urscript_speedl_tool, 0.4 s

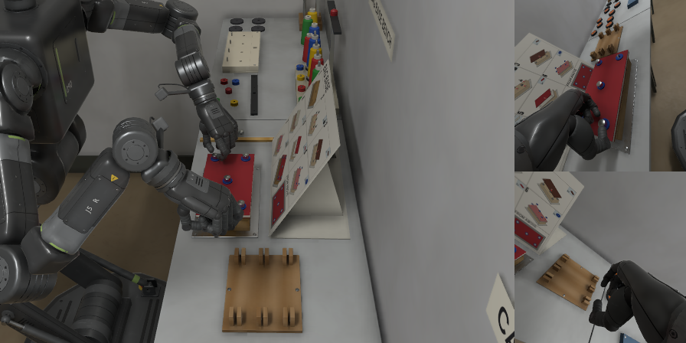R -95 668 749, 0 100 0, 100 0 -3, 15, tips 18 26 107, 17 68 108, 6 43 74, -10 40 66, -21 39 60. L -120 794 1173, 0 100 0, -60 0 80, 10, tips 18 -29 106, 18 -65 108, 6 -44 74, -10 -40 66, -22 -39 60. Base. Camera 862, -1 58 81, 100 2 0

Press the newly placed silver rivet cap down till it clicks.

speedl(in_tool([0.000, 0.000, 0.000, 0.00, 0.00, 0.00]), a=5) # right
rq_move(216) # right
set_thumb([0.000, 0.000, 0.000]) # right
set_index([0.000, 0.000, 0.000]) # right
set_middle([0.000, 0.000, 0.000]) # right
set_ring([0.000, 0.000, 0.000]) # right
set_little([0.000, 0.000, 0.000]) # right
speedl(in_tool([-0.001, 0.002, 0.006, 0.00, 0.00, 0.00]), a=5) # left
rq_move(241) # left
set_thumb([0.000, -0.013, 0.000]) # left
set_index([0.003, 0.010, 0.001]) # left
set_middle([0.000, 0.000, 0.000]) # left
set_ring([0.000, 0.000, 0.000]) # left
set_little([0.000, 0.000, 0.000]) # left
set_base([0.000, 0.000, 0.000])
